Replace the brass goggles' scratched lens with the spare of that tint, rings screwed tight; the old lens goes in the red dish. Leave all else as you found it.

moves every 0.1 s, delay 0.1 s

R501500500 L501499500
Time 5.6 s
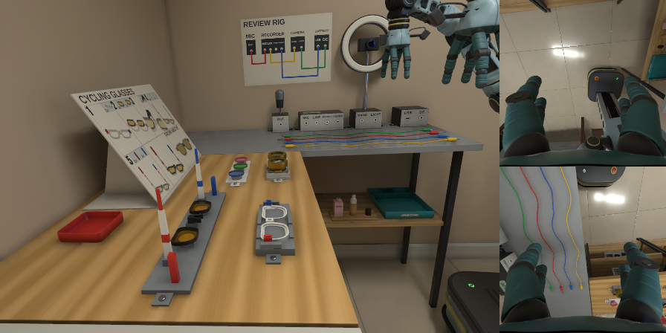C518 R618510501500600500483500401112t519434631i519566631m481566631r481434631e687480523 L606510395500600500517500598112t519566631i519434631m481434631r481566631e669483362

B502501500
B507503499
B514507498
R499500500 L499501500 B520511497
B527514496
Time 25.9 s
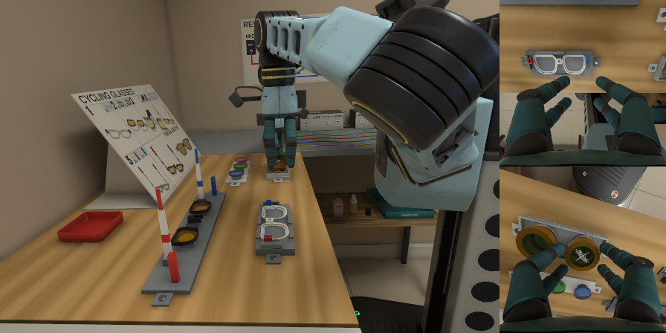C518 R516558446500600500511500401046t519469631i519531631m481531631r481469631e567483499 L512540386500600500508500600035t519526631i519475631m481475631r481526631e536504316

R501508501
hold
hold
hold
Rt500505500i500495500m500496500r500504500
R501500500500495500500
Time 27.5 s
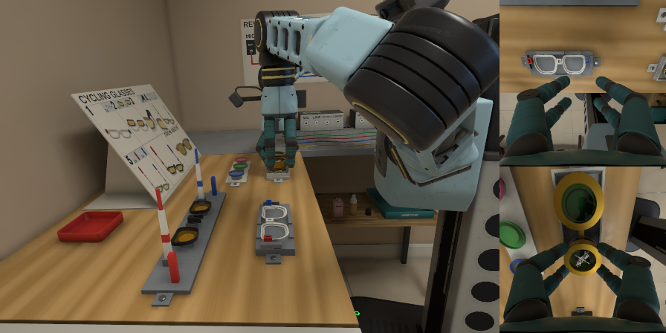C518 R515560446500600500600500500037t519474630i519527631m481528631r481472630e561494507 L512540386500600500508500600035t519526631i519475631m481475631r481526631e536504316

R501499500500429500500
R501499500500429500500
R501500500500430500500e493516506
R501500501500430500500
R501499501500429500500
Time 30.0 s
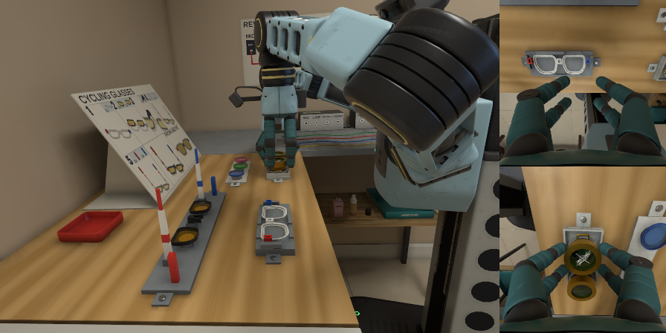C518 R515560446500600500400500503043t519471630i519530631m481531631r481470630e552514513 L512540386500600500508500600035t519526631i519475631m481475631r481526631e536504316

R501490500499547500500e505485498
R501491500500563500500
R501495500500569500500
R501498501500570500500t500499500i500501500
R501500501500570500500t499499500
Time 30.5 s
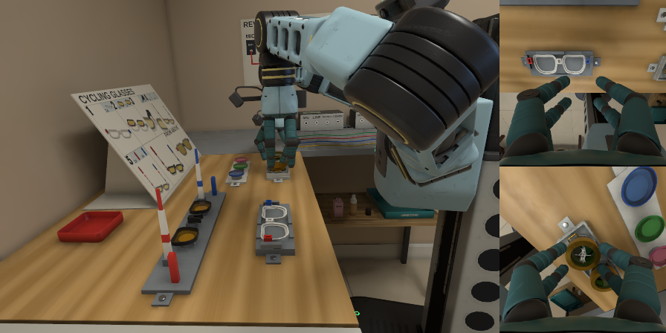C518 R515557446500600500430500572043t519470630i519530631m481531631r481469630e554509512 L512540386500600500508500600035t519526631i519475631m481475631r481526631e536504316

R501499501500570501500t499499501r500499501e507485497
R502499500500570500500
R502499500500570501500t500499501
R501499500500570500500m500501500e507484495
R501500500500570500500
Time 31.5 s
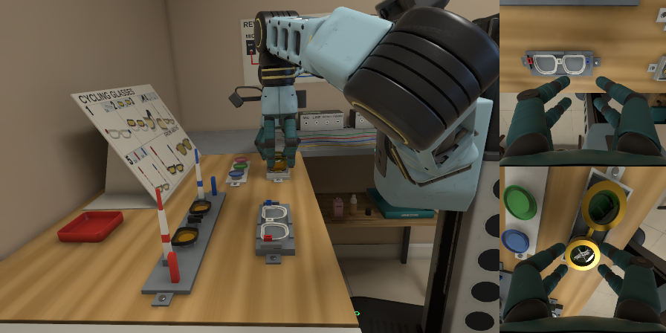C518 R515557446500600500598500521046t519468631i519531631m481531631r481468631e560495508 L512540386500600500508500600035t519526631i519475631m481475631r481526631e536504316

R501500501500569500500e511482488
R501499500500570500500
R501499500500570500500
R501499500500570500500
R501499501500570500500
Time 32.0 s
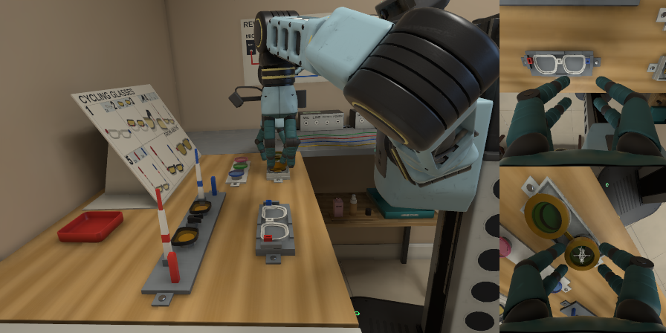C518 R516558446500600500566500425046t519468631i519531631m481531631r481468631e565488503 L512540386500600500508500600035t519526631i519475631m481475631r481526631e536504316

R501500501500566500500
R501504501500550500500
R501509500500531500500
R501508500
hold
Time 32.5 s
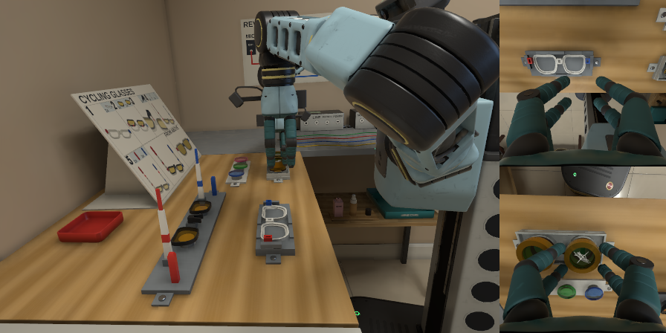C518 R515559446500600500494500400046t519468631i519531631m481531631r481468631e568482497 L512540386500600500508500600035t519526631i519475631m481475631r481526631e536504316

R502501501
hold
hold
Rt500505500i500496501m500496501r500505500
R501500500500495500500
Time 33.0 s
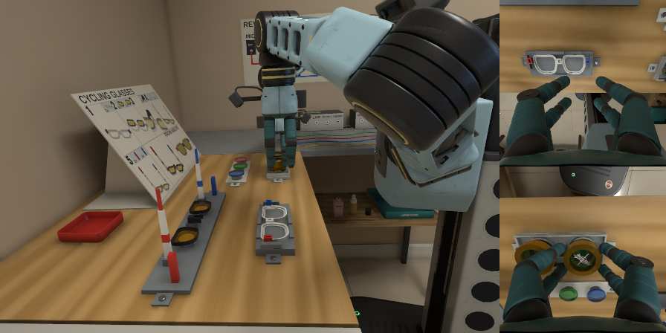C518 R516560446500600500492500400046t519469631i519531631m481531631r481468631e568482497 L512540386500600500508500600035t519526631i519475631m481475631r481526631e536504316

R501500500500474500500t500505500i500495500m500495500r500505500e496504505
R501499500500451500500t500501499i500498499m500498499r500502499
R501500501500435500500t500506499i500491498m500491498r500510498
R500499501500429501500t500511497i500483495m500483496r500518495
R501499501500427501500t500514496i500479494m500479494r500522494
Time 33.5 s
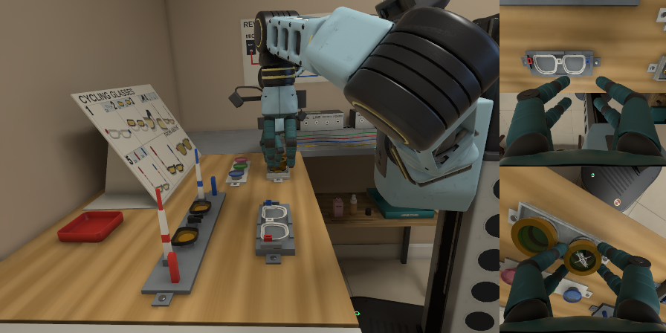C518 R516560446500600500548500412039t519473631i519528631m481529631r481471631e566485500 L512540386500600500508500600035t519526631i519475631m481475631r481526631e536504316

R501499501500427500500
R501500500500427500500r500520494
R501500500500427500500e489518510
R501499500500427500500
R501499501500427500500
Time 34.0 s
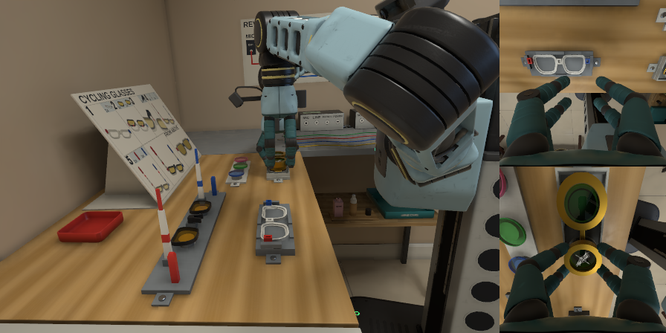C518 R515560446500600500600500505037t519474630i519527631m481528631r481473631e561494507 L512540386500600500508500600035t519526631i519475631m481475631r481526631e536504316

R501499501500427500500
R501499501500427501500e492516507
R501499500500427501500
R501500500500427500500
R501500501500427500500
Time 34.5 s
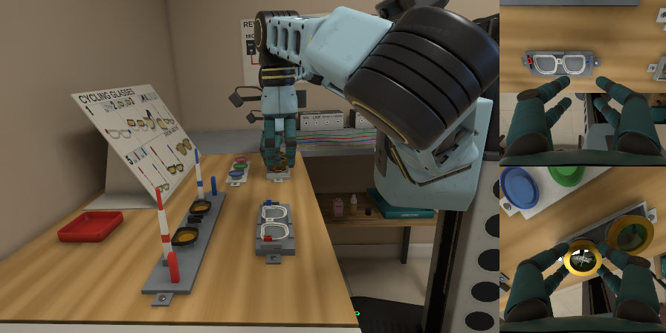C518 R515560446500600500540500592037t519474630i519527631m481528631r481473631e557501510 L512540386500600500508500600035t519526631i519475631m481475631r481526631e536504316

R501500501500427500500e494515504
R501500501500428500500
R501499501500428500500
R501499501500427500500
R501500501500427500500e495513502
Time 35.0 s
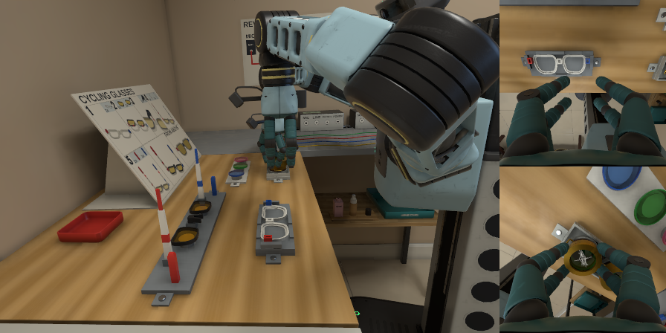C518 R515560446500600500436500577037t519474630i519527631m481528631r481473631e554508512 L512540386500600500508500600035t519526631i519475631m481475631r481526631e536504316

R501500501500427500500
R501500501500427500500
R501499501500427500500
R501499501500431500500e496510500
R501497501500452500500
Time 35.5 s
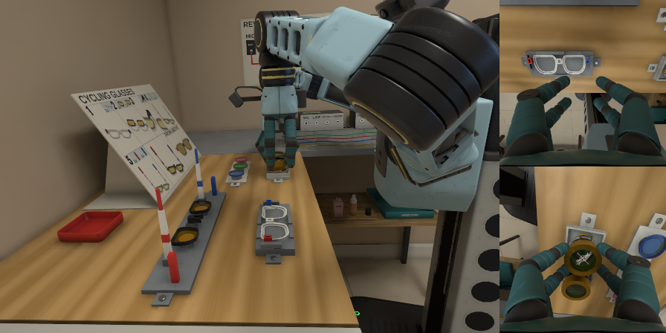C518 R515560446500600500403500478037t519474630i519527631m481528631r481473631e552514513 L512540386500600500508500600035t519526631i519475631m481475631r481526631e536504316

R501495501500475500500
R501495501
hold
hold
hold
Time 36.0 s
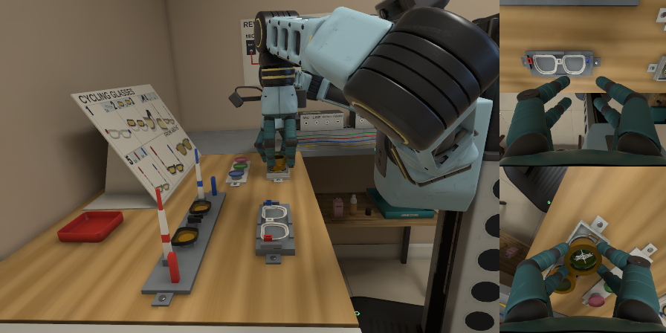C518 R515559446500600500415500448037t519474630i519527631m481528631r481473631e551515513 L512540386500600500508500600035t519526631i519475631m481475631r481526631e536504316

R502494500500503500500 L502500512
R502488502500506500500 L503500525
R502477510500512500500 L504501541
R502469522500519500500 L505502553e485470541
R503471538500522500500 L506502561e485469549
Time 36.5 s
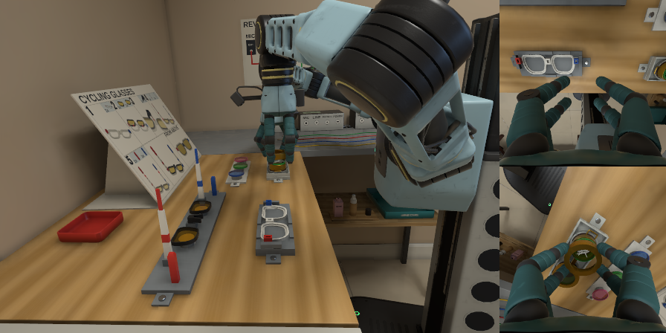C518 R516553448500600500410500456037t519474630i519527631m481528631r481473631e552513513 L512540395500600499508501600035t519526631i519474631m481474631r481526631e533500321

R504480552500522500500 L507502564e485472554
R505487560500521500500t499511498i501480494m501480494r501520494 L506502565e486478557
R505489563500520500500 L506502565e488482558
R506490563501520500500e536499531 L506503565e490487559
R506490563501520500500e538496527 L506504564e492492560
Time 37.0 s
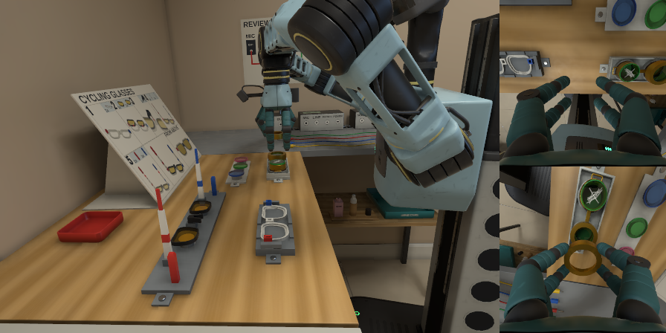C518 R517545471500600499401500487037t519474631i519527631m481528631r481473631e563512525 L514541423500600499508501600035t519526631i519474631m481474631r481526631e527488345

R505490563501520500500e536498523 L506511561e493498558
R505490561500520500500e531503520 L506519555e494503553
R504491552501517500500e524504515 L504525539e494506537
R504493540501513500500 L502526521e495507520
R502495523501508500500 L501519507
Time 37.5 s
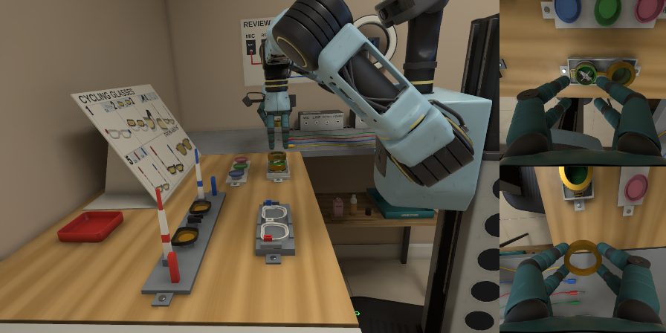C518 R519541497500600499401500516037t519474631i519527631m481528631r481473631e578512536 L516548446500600498508501600035t519526631i519474631m481474631r481526631e524486369

L501511501
L501505499
hold
hold
hold
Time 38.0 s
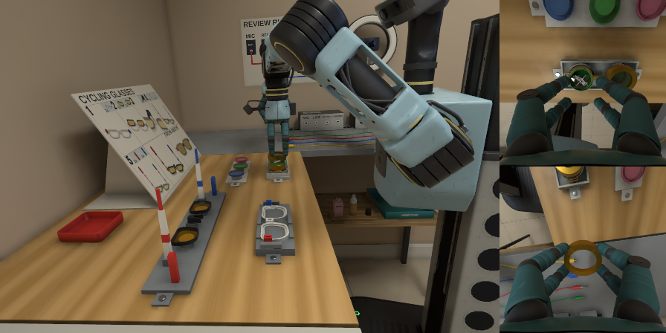C518 R519541501500600500402500521037t519474631i519527631m481528631r481473631e581513537 L516552447500600500508500600035t519526631i519474631m481474631r481526631e523488371

hold
hold
L500499498
R500499497 L500499497
Ri501480494m501480494r501519494
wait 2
Ri501480494m501480494r501520494
Ri501480494m501480494r501520494
Ri501480494m501480494r501520494 L500504499
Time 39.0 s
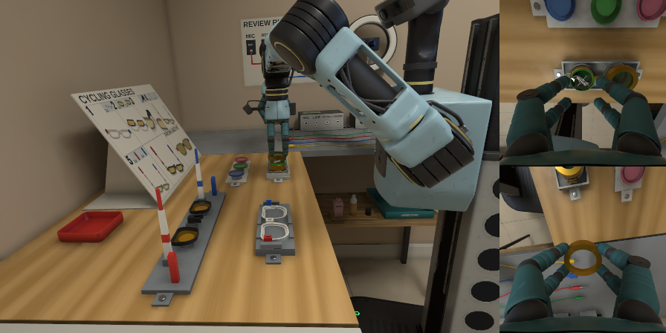C518 R519541501500600500402500521037t519474631i519527631m481528631r481473631e581513537 L516552446500600500508500600035t519526631i519474631m481474631r481526631e523488371

Ri501480494m501480494r501519494 L498511499
Ri501480494m501480494r501519494 L498517498
Ri501480494m501480494r501520494 L498519498
Ri501480494m501480494r501520494 L499517498
Ri501480494m501480494r501520494 L500512499
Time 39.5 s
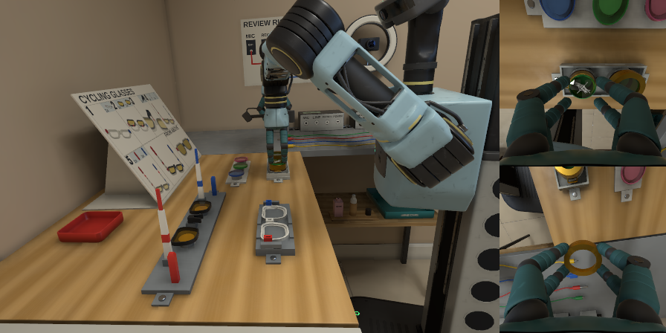C518 R519541501500600500402500521037t519474631i519527631m481528631r481473631e581513537 L515558446500600500508500600035t519526631i519474631m481474631r481526631e522489371

Ri501480494m501480494r501519494 L500507499
Ri501480494m501480494r501519494 L501503499
Ri501480494m501480494r501520494
Ri501480494m501480494r501520494
Ri501480494m501480494r501519494
Ri501480494m501480494r501519494
Ri501480494m501480494r501519494 Lt500495500i500506500m500506500r500495500
Ri501480494m501480494r501520494
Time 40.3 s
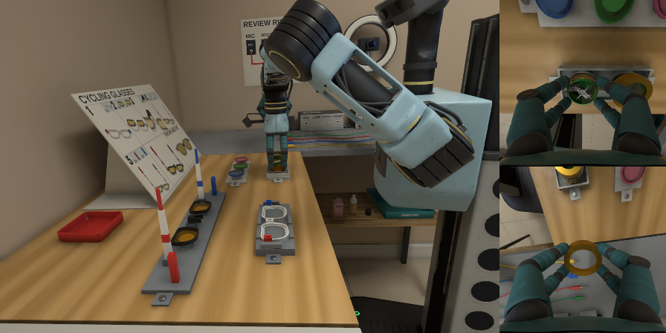C518 R519541501500600500402500521037t519474631i519527631m481528631r481473631e581513537 L515561446500600500508500600035t519526631i519474631m481474631r481526631e521490371

Ri501480494m501480494r501520494 Lt500495500r500495500
Ri501480494m501480494r501519494 Lt500498500i500504499m500504499r500496499
Ri501480494m501480494r501519494 Lt500495498i500509497m500509497r500491497
Ri501480494m501480494r501519494 Li500510497m500510497
Ri501480494m501480494r501520494 L501499499m500509497
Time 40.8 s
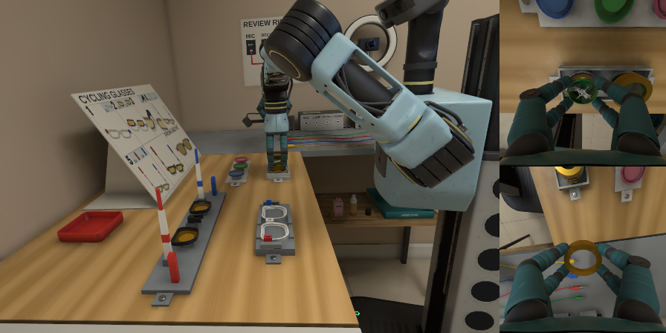C518 R519541501500600500402500521037t519474631i519527631m481528631r481473631e581513537 L515561446500600500508500600028t519522631i519478631m481478631r481522631e521490371

Ri501480494m501480494r501520494 L500498499
Ri501480494m501480494r501519494 L500494499i500507498
Ri501480494m501480494r501519494 L501487500m500506498
Ri501480494m501480494r501519494 L501481499
Ri501480494m501480494r501520494 L501479499
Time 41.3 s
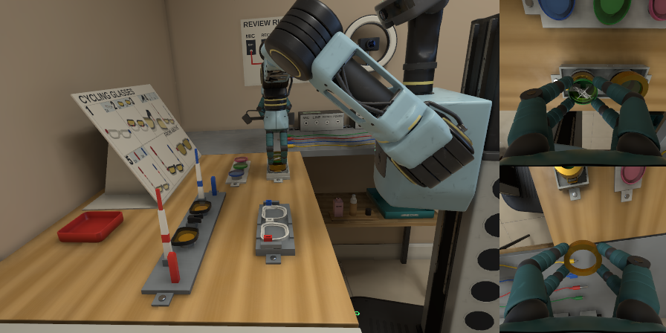C518 R519541501500600500402500521037t519474631i519527631m481528631r481473631e581513537 L515558446500600500508500600026t519521630i519479631m481480630r481521631e521490371

Ri501480494m501480494r501520494 L500483499
Ri501480494m501480494r501519494 L500489499
Ri501480494m501480494r501519494 L501494499
Ri501480494m501480494r502519494
Ri501480494m501480494r502519494 L501499499
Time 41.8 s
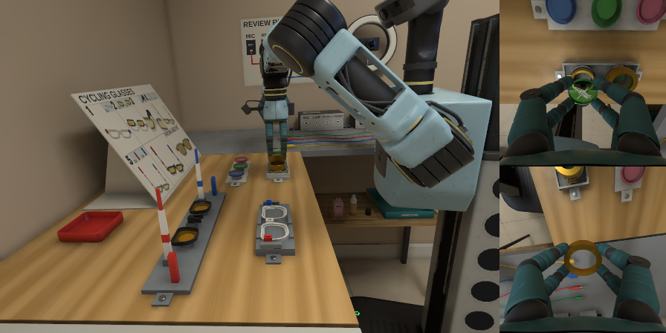C518 R519541501500600500402500521037t519474631i519527631m481528631r481473631e581513537 L515552446500600500508500600026t519521630i519479631m481480630r481521631e522489370

Ri502480494m502480494r502519494
Ri502480494m502480494r502520494
Ri502480494m502480494r502520494
Ri502480494m502480494r502519494
Ri502480494m502480494r502519494
Ri502480494m502480494r502519494 L499494496501500501500
Ri502480494m502480494r502519494 L496483491502500502500e505493490
Ri502480494m502480494r502519494 L489474479504500505500
Ri502480494m502480494r502519494 L480471463506500509500
Ri502480494m502480494r502519494 L473472449508501512500
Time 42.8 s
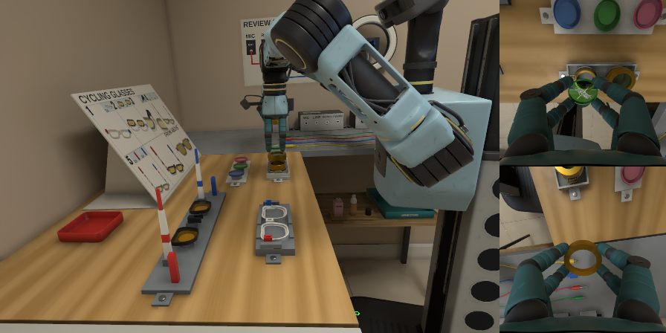C518 R519541501500600500402500521037t519474631i519527631m481528631r481473631e581512537 L514548444498600502508498600026t519521630i519479631m481480630r481521631e524487366

Ri502480494m502480494r502519494 L469475441508501513500
Ri502480494m502480494r502519494 L467477439508501514500e515512431
Ri502480494m502480494r502519494 L466479439508500515500e518518433
Ri502480494m502480494r502519494 L465479440508500514500e518524438
Ri502480494m502480494r502519494 L463480442507500512500e512532446
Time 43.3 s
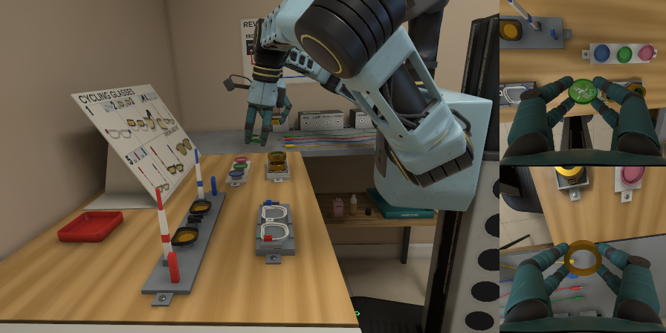C518 R519541501500600500402500521037t519474631i519527631m481528631r481473631e581513537 L499537420478596515511487599026t519521630i519479631m481480630r481521631e529489337

Ri502480494m502480494r502519494 L459480444506500510500e506536457
Ri502480494m502480494r502519494 L455482447504500508500e504532468
Ri502480494m502480494r502519494 L451482450502500506500e503523479
Ri502480494m502480494r502519494 L449482452501500504500e501514489
Ri502480494m502480494r502519494 L447482454500500503500
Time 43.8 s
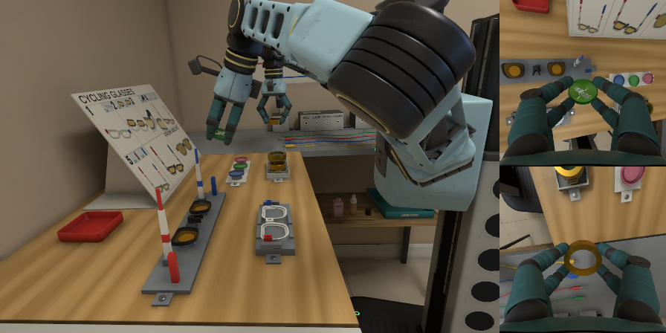C518 R519541500500600500402500521037t519474631i519527631m481528631r481473631e581512537 L481528397465590525514479597026t519521630i519479631m481480630r481521631e533503319

Ri502480494m502480494r502519494 L446483455
Ri502480494m502480494r502519494 L444488459500499502500
Ri502480494m502480494r502519494 L441497464500499502500
Ri502480494m502480494r502519494 L439510474
Ri502480494m502480494r502519494 L439525486
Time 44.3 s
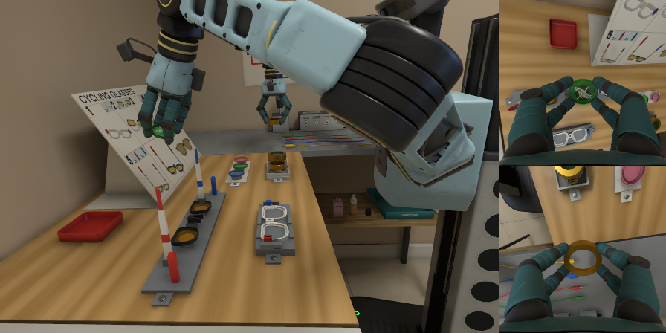C518 R519541500500600500402500521037t519474631i519527631m481528631r481473631e581512537 L457522378464590526514478596026t519521630i519479631m481480630r481521631e530505320

Ri502480494m502480494r502519494 L442537497e475504526
Ri502480494m502480494r502519494 L446545506e475507528
Ri502480494m502480494r502519494 L449548510
Ri502480494m502480494r502519494 L452548513
Ri502480494m502480494r502519494 L457544512
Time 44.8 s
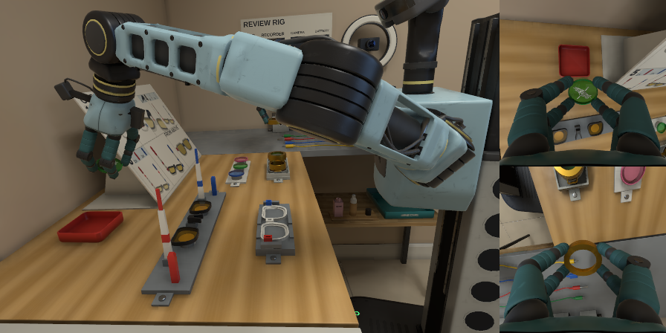C518 R519541500500600500402500521037t519474631i519527631m481528631r481473631e581512537 L431537376464590526514478596026t519521630i519479631m481480630r481521631e519508331

Ri502480494m502480494r502519494 L464537510
Ri502480494m502480494r502519494 L474527508
Ri502480494m502480494r502519494 L483518506
Ri502480494m502480494r502519494 L491511504500500502500
Ri502480494m502480494r502519494
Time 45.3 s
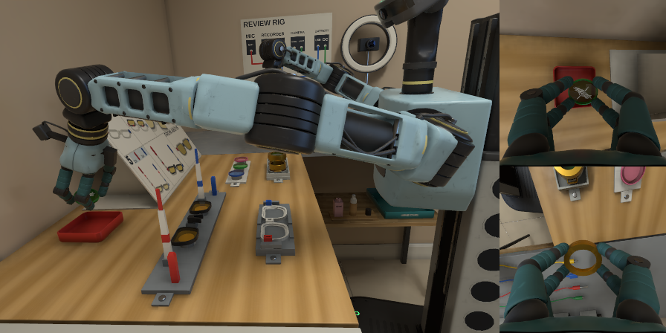C518 R519541501500600500402500521037t519474631i519527631m481528631r481473631e581512537 L416552380463589526514478597026t519521630i519479631m481480630r481521631e510514344

Ri502480494m502480494r502519494
Ri502480494m502480494r502519494
Ri502480494m502480494r502519494
Ri502480494m502480494r502519494
Ri502480494m502480494r502519494
Ri502480494m502479494r502519494
Ri502480494m502479494r502519494
Ri502480494m502480494r502519494 L502499501
Ri502480494m502480494r502519494
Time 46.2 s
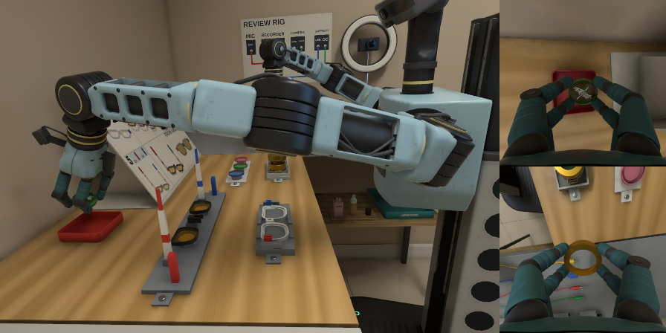C518 R519541501500600500402500521037t519474631i519527631m481528631r481473631e581512537 L415554381462589526514478597026t519521630i519479631m481480630r481521631e509515345

Ri502480494m502480494r502519494
Ri502480494m502480494r502519494 L501499500
Ri502480494m502479494r502519494
Ri502480494m502479494r502519494 L502501500
Ri502480494m502480494r502519494 L504508499500500499500i501507498m501505499r501493498
Ri502480494m502480494r502519494 L506516498
Ri502480494m502480494r502519494 L506521498500500499500
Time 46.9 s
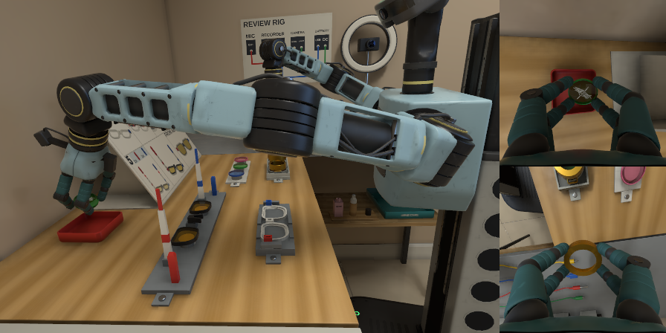C518 R519541501500600500402500521037t519474631i519527631m481528631r481473631e581512537 L416555381463589526514478597026t519521630i519479631m481480631r481521631e509515345

Ri502480494m502479494r502519495 L505522499500500499500
Ri502480494m502479494r502519495 L503517500
Ri502480494m502480494r502519494 L502512500
Ri502480494m502480494r502520494 L502506500
Ri502480494m502480494r502520494
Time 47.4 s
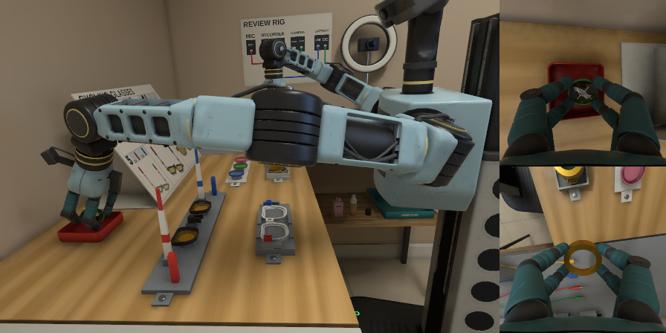C518 R519541501500600500402500521037t519474631i519527631m481528631r481472631e581512537 L417563381464590526514478597026t519521630i519479631m481479631r481521630e510518342

Ri502480494m502480494r502520494 L501500500
Ri502480494m502480494r502520494
Ri502480494m502480494r502520494
Ri502480494m502480494r502520494 Lt500497499i501505498m501504499r501495499
Ri502480494m502480494r502520494 Lt500499500i500502500m500501500r500498500
Ri502480494m502480494r502520494 Lt500501500i500499500m500499500r500501500
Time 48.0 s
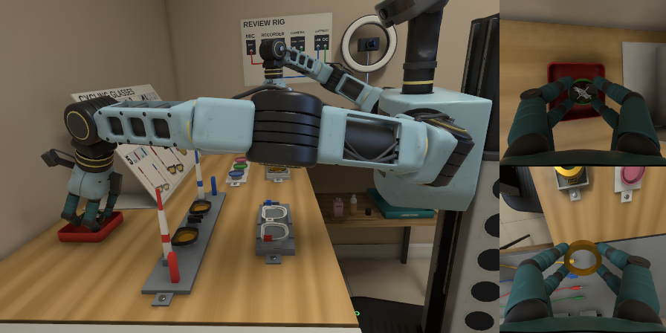C518 R519541501500600500402500521037t519474631i519527631m481528631r481473631e581512537 L417564381464590526514478597026t519521630i519479631m481479631r481521631e510518342

Ri502480494m502480494r502520494 Lt500503500i500497500m500497500r500503500
Ri502480494m502480494r502520494 Lt500503500
Ri502480494m502480494r502520494
Ri502480494m502480494r502520494 Li500498500m500498500r500501500
Ri502480494m502480494r502520494 L502495500m500498500r500501500
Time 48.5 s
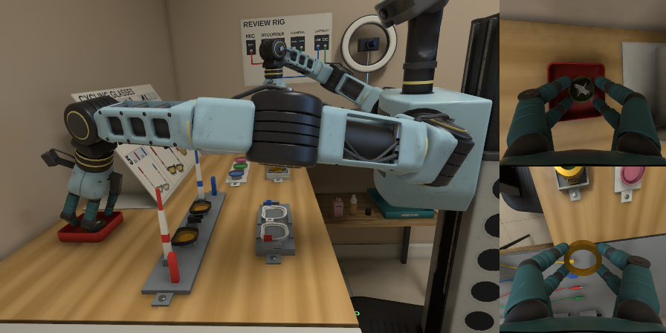C518 R519541500500600500402500521037t519474631i519527631m481528631r481473631e581512537 L417564381464590526514478597032t519524630i519476631m481477631r481524631e510518342

Ri502480494m502480494r502520494 L503489500t500501500m500498500r500502500
Ri502480494m502480494r502520494 L507474499i500499500
Ri502480494m502480494r502520494 L514461498
Ri502480494m502480494r502520494 L527450496
Ri502480494m502480494r502520494 L539447497e522475476
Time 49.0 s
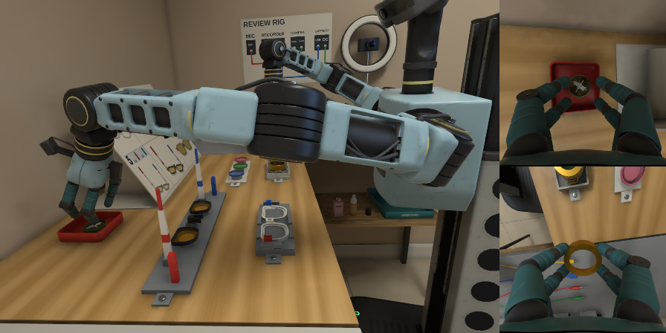C518 R519541501500600500402500521037t519474631i519527631m481528631r481473631e581512537 L419557380463589526514478597034t519525630i519475631m481474631r481526631e511515340

Ri502480494m502480494r502520494 L549448503499500499500t500501501
Ri502480494m502480494r502520494 L554453513
Ri502480494m502480494r502520494 L554458525499500498500
Ri502480494m502480494r502520494 L553462534499500497500
Ri502480494m502480494r502520494 L552465540
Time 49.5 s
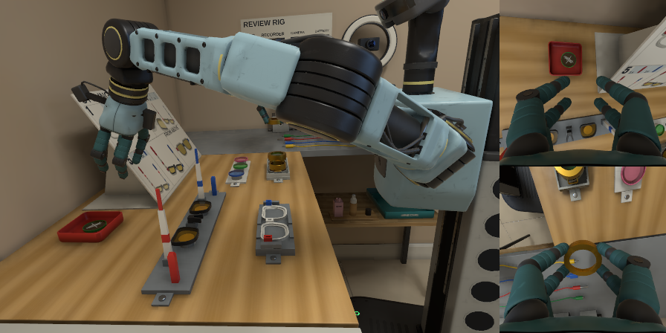C518 R519540500500600500402500521037t519474631i519527631m481528631r481473631e581512537 L438535383463590525514479597036t519526631i519474631m481474631r481526631e521506330

Ri502480494m502480494r502520494 L551467544499501497500
Ri502480494m502480494r502520494 L550470547498501496500e505476518
Ri502480494m502480494r502520494 L549476550497500495500e503475525
Ri502480494m502480494r502520494 L547488555496500493500e500476532
Ri502480494m502480494r502520494 L544501559495500492500e496481539
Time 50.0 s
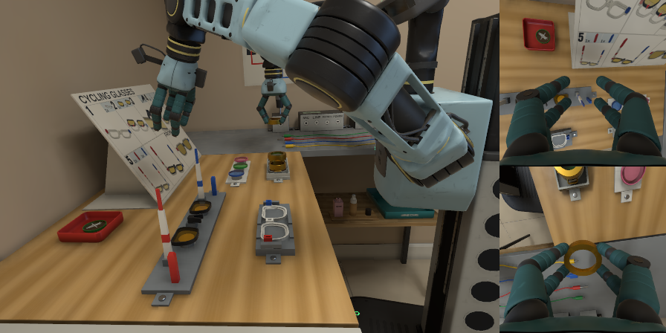C518 R519540500500600500402500521037t519474631i519527631m481528631r481473631e581512537 L460522402467592523513481597036t519526631i519474631m481474631r481526631e524496334

Ri502480494m502480494r502520494 L537515560494500490500e491486546
Ri502480494m502480494r502520494 L532525560493500489500e489492551
Ri502480494m502480494r502520494 L529532560493500488500
Ri502480494m502480494r502520494 L527536560493500488500
Ri502480494m502480494r502520494 L526537559493499488500
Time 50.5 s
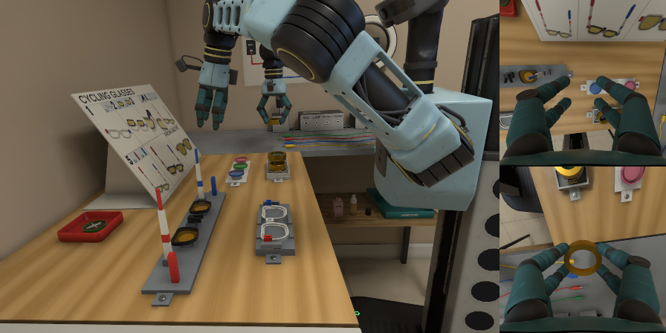C518 R519541501500600500402500521037t519474631i519527631m481528631r481473631e581512537 L476528428480597513510489599036t519526631i519474631m481474631r481526631e521490354

Ri502480494m502480494r502520494 L526539558493499488500
Ri502480494m502480494r502520494 L525543554494500489500
Ri502480494m502480494r502520494 L522547548495500491500
Ri502480494m502479494r502520494 L516545533497500494500
Ri502480494m502479494r502520494 L509539518498500497500e497515521
